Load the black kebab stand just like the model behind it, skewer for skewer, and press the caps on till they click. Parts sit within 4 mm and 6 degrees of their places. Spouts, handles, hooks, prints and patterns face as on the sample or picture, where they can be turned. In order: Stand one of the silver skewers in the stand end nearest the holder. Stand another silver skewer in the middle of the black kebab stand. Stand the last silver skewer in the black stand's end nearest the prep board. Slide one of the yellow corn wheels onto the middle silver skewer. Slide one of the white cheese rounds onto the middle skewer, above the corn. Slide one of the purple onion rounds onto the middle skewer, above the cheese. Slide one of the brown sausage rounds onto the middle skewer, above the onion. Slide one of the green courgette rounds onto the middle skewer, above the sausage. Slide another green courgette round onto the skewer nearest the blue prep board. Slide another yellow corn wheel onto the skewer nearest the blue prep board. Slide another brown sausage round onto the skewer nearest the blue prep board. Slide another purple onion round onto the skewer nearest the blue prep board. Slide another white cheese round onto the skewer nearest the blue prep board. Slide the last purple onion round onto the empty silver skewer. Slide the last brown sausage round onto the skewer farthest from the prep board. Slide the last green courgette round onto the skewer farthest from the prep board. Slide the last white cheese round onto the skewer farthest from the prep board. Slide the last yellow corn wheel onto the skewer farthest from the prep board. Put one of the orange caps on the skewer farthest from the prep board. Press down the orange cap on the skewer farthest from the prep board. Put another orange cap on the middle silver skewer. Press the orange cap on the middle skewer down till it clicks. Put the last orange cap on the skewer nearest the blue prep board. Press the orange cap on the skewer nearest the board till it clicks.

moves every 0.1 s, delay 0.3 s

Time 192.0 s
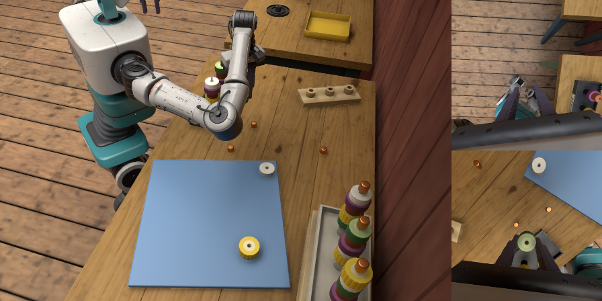C547 R512686482500600500406500465045e497652416 L427661586501600500600499490040e370614632

R494474545e506461537
R493478547e501460537
R493482549e497461538
R493485550e494464539
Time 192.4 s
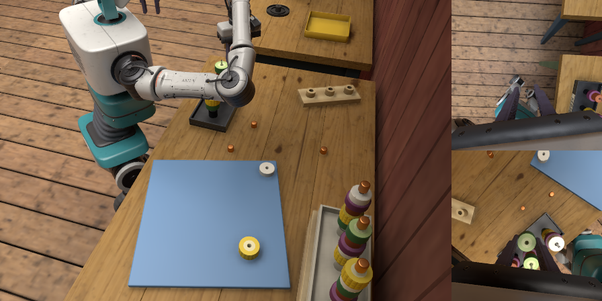C547 R509671503500600499406500465045e505638433 L427661586501600500600499490040e370614631

R493489551e494472542
R493494550e496484545
R495501543e497493538
R496506533
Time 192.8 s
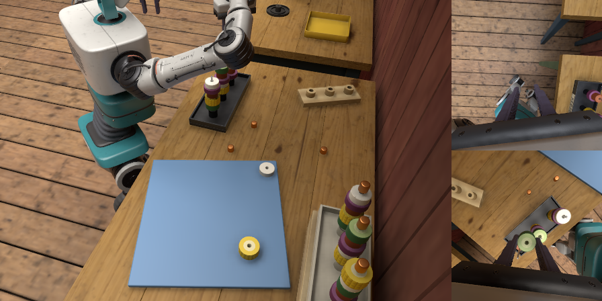C547 R506664524500600499406500465045e504621451 L427661586501600500600499490040e370614632

R498508518
R499509506
R500507500
R500504500
